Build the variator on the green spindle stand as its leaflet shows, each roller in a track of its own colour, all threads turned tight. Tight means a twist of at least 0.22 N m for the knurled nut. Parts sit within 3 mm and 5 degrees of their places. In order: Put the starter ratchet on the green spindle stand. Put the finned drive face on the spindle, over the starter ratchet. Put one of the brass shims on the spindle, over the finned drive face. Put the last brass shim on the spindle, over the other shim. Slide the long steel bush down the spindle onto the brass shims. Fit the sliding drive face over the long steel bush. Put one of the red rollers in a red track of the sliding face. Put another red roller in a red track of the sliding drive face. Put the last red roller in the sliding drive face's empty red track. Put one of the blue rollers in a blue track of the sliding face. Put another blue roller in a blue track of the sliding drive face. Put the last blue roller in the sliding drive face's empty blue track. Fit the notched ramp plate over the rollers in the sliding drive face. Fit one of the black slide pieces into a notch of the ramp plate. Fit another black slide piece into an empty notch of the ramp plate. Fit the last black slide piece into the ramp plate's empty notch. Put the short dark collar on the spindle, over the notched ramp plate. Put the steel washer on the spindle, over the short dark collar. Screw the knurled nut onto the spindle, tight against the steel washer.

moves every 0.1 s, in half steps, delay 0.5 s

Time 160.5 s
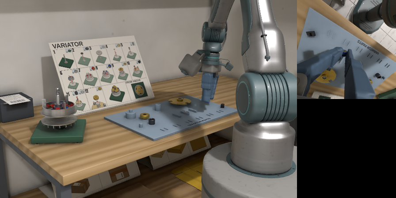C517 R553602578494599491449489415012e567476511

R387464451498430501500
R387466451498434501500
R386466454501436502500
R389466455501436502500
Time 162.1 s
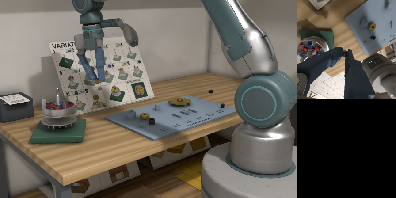C517 R458574538512599499599488491012e527479491

R452544482501474502500
R472554489499484503500
R487558494499490503500
R495554498
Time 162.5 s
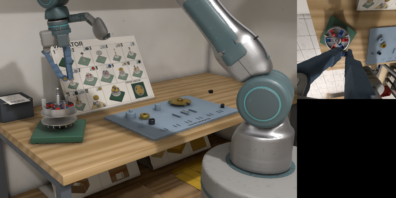C517 R434571529511599504591488540012e513487488

R499546498
R504526499
hold
hold
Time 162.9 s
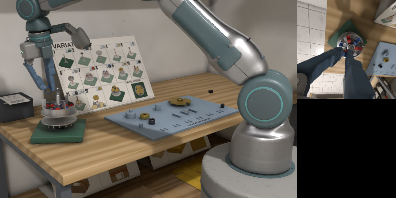C517 R423580524510599507580488559012e504495488

hold
hold
hold
R503498501
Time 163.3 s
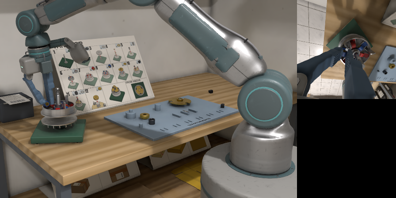C517 R422590524509599507579489561012e502498488

R505498502
hold
hold
hold
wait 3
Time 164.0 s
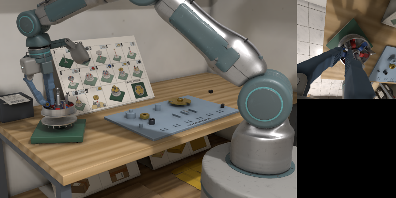C517 R422590524509599507579489561012e502497488

hold
hold
R504502500
R505508502
R505510502
R505508502
R504504500
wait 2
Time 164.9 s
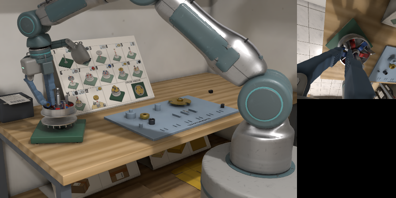C517 R422591524509599507579489561012e502497488

hold
hold
hold
R503498501500500500507
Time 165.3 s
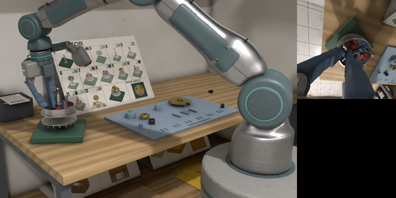C517 R423592525509599507579489561012e502498489

hold
hold
hold
hold
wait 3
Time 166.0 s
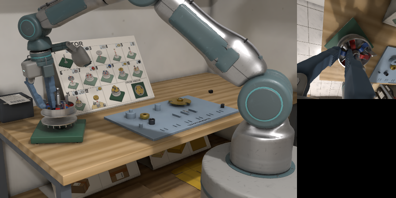C517 R423593525509599507579489561019e502498489

hold
hold
hold
hold
hold
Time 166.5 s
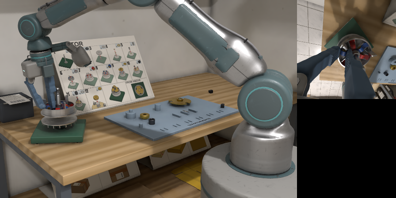C517 R423593525509599507579489561019e502498489

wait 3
R504478499
R504454500
R510420505
R520400514500502500500
R546404532500508500500
R576422554502512499503
R595458564500516500500
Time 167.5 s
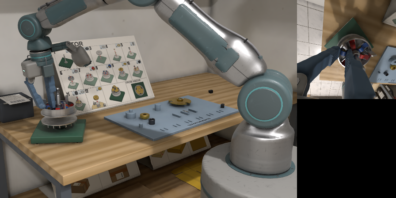C517 R423592525509599507579489561019e502498489

R602490570499516498500
R603514574501518497500
R603524572501518497500
R603530572501518497500
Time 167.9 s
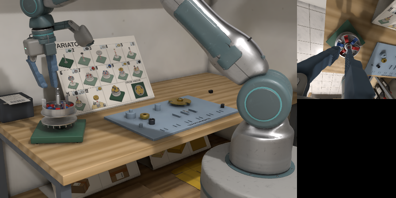C517 R427574528509599507580489559019e509491489

R603532572501518497503
R603532572502518499500
R603532572502516499500
R603532572501516497500
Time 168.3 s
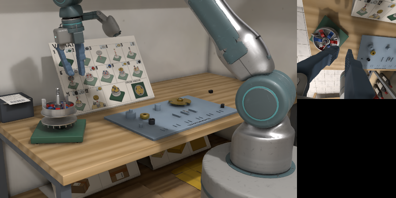C517 R447570543510599505586489549022e521483493

R602530570501518497500
R600532571501518497500
R602532570502518499503
R600532571502518499500
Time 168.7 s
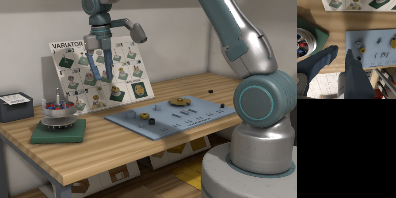C517 R468577559511599504592488537025e530480498

R600532571501518497504
R600532571501516497500
R600532571501516497500
R599534569502518499500
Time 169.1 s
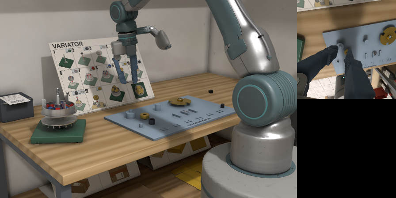C517 R489585574512599502596488525025e537480506

R594534567502516499500
R580532557501514497500
R563528547503512497503
R544526532504508499503
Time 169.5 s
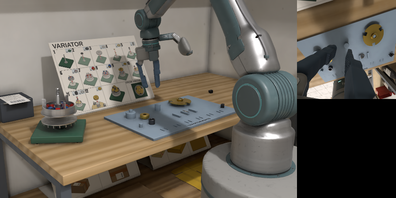C517 R510592590513599501598487513029e544483515

R531524520502504499500
R517516511
hold
hold
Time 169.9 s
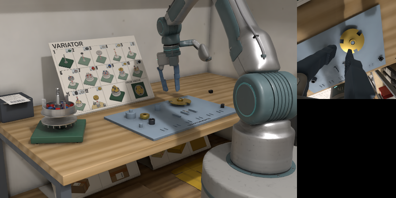C517 R530600604513599499599487501029e551489526

hold
hold
hold
hold
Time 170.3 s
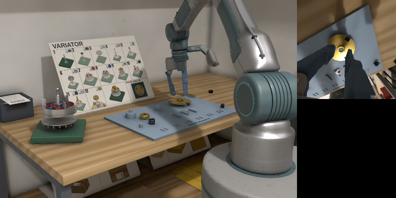C517 R537605610513599499599487497032e553493531

hold
R498496494
hold
hold
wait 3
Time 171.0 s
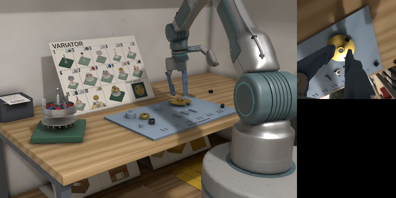C517 R537605610514599499599486497032e553493531

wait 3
R500510496
R502522493
R500526494
R499520496502502499495
R499514496
R499506498500500500500
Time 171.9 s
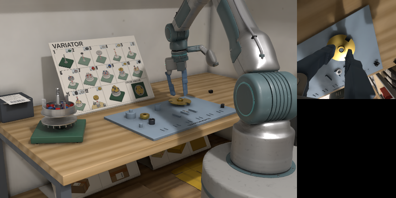C517 R537605610514599499599486497032e553493531

R499500498
hold
hold
R501500497
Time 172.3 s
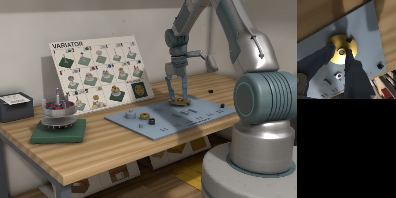C517 R537611609514599500599486496032e552494532

R501502497
R499498498
hold
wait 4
R502498495
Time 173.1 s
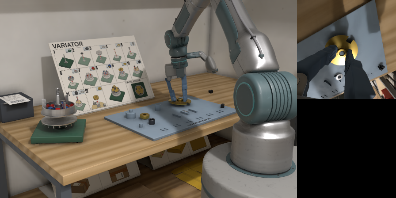C517 R537611609514599499599486496027e552495533

hold
R503498497
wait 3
R499498498502500499491
hold
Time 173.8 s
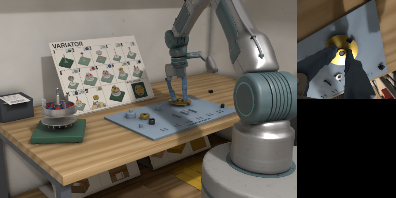C517 R537611609514599499599486496027e552495533

hold
R501498497
hold
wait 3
R501488497
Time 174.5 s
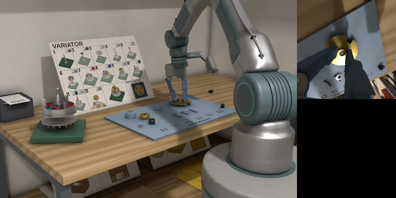C517 R537611609514599500599486496024e552495532

R501478497
R499468496
R495462491
R472454477
R445448457
R421448440500502500500
R411454429
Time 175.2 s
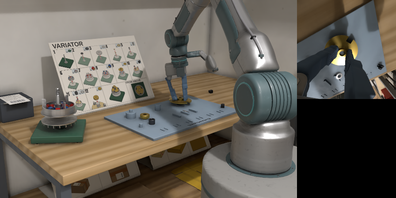C517 R537610609514599500599486496024e553494532

R406460427498502501500
R405464425
R402466424499502503500
R402468424499502503500
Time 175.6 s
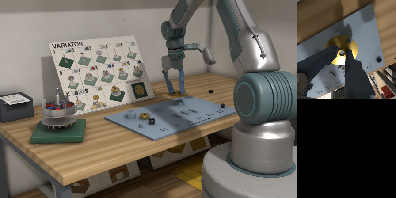C517 R531601605514599500599486496024e551489526

R402468424498502501500
R403470426498502501500
R403468426
R403468426499502503500
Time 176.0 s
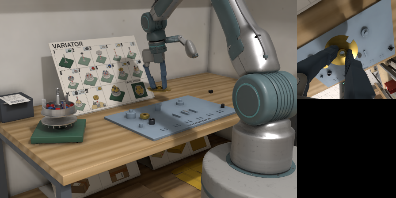C517 R512593590515599500599485495024e544484516

R403468426
R403468426498502501500
R403468426
R403470426499502503500
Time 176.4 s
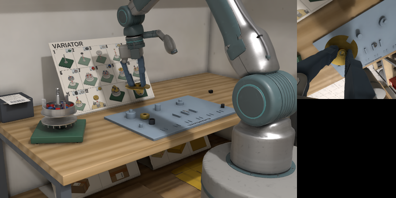C517 R491587574515599500599485493024e537481507

R403470426499502503500
R406470427
R408472428498502501500
R412476433
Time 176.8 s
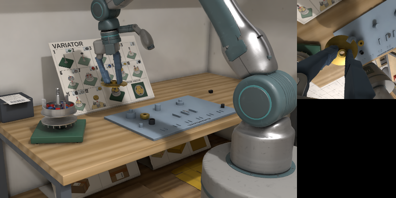C517 R471580558515599500599485492024e529482500

R425484443501502502500
R442492456
R466504472
R482512486
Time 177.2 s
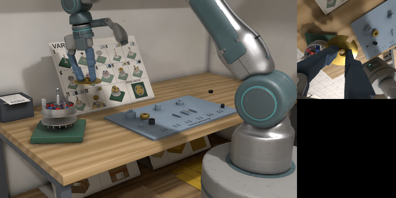C517 R450574542514599499599486491024e520485495

R495510493
hold
hold
R503496501
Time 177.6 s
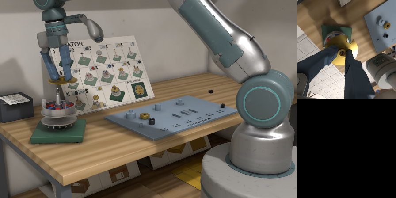C517 R434571530515599499598485489024e511491491

hold
hold
hold
hold
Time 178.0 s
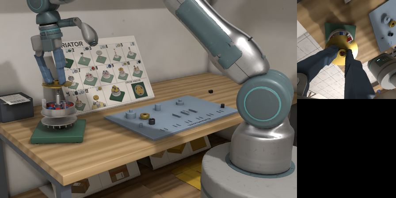C517 R431574528514599499598486489024e509492491

hold
R503506501
R503516501
R503514501
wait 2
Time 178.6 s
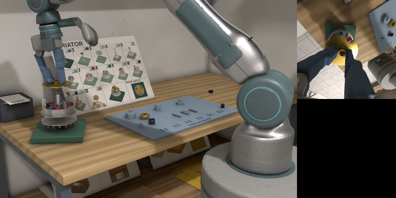C517 R431574528514599499598486490024e509492491

hold
hold
R504496500
R507496502
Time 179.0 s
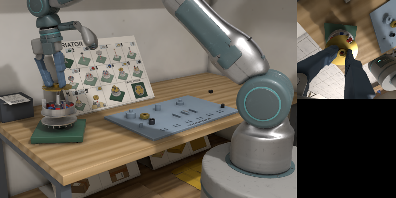C517 R431576528514599499598486490024e508493491

hold
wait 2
R503498501
R503504501
R504506500
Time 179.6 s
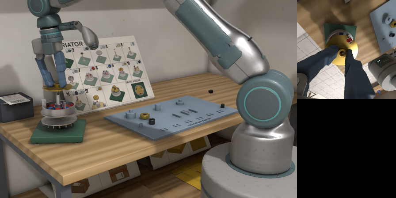C517 R432576528514599499598486490024e508493491

R504508499
R504508499
R502508499
R503508501
R503508501
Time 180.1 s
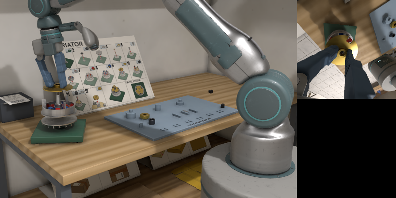C517 R432577529514599499598486490024e508493491

R504508500
R504508499
R504508499
R504508499
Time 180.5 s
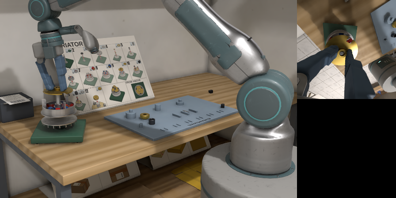C517 R432579528514599499598486490024e508493491

R503504501
R504502500
hold
hold
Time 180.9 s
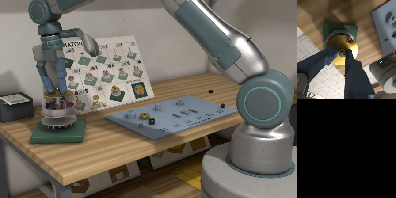C517 R432582528514599499598486490024e508494491

hold
hold
R504512500
R504526500
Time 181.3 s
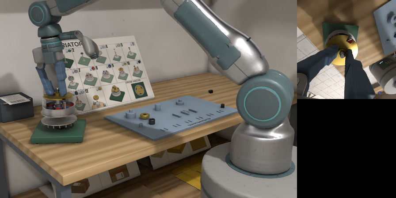C517 R431584528514599499598486490024e507494492

R505530502
R505520502
R504508500
hold
R504498500
hold
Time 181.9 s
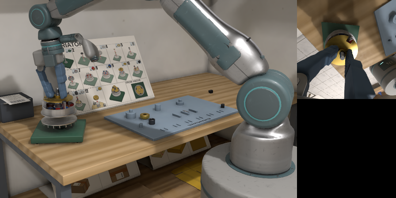C517 R431586528514599499599486490024e507495492

R504498500500500500510
R504498500500500500506
hold
R504500500
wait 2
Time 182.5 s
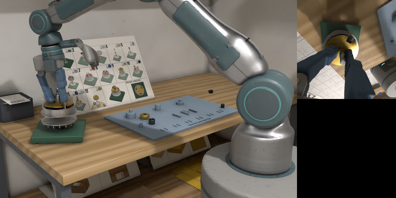C517 R431590528514599499599486490024e506495492

hold
hold
hold
hold
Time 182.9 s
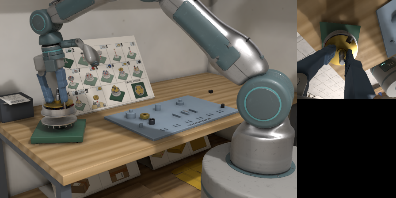C517 R432589529514599499599486490030e506495492

hold
R504480500
R506458500500502500500
R517430504500510500500
R533416513500522500500
R560428528498546501500
R585454538497568499500
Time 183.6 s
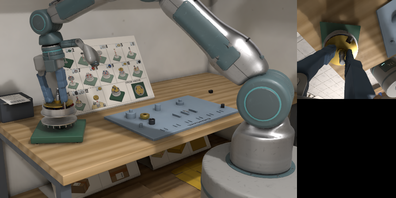C517 R432589529514599499599486490030e506495492

R596482543497582499500
R593498542497586499500
R589510541497586499500
R584516541497586499500
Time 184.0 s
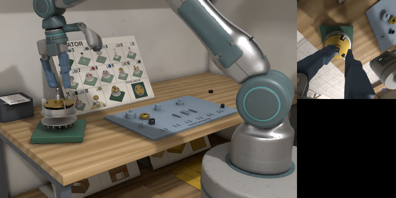C517 R436575531513599498597487478030e510491492

R581518540497586499500
R581518538497586499500
R581518538500584500500
R581518540500584500500
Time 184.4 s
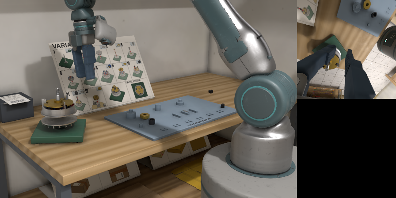C517 R455572540509599489567485428030e524483495

R584518541497586499500
R587520544497586499500
R593522546499586498500
R598522548500586500500
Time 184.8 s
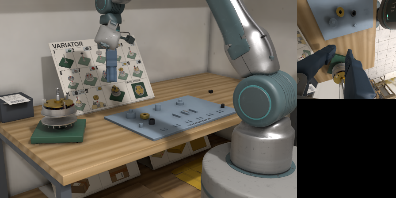C517 R472577548501599484511484402030e535478498

R603524551500584500500
R606524554502584499500
R604524552502584499500
R598522550502586499503
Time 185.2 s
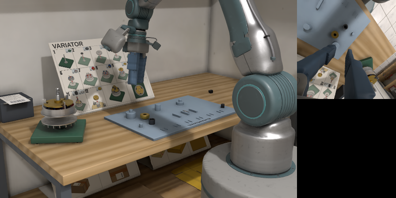C517 R489582558491598485451482415030e545474499

R593522548502586499500
R587520544502586499500
R585518543504584499500
R582518541504584499500
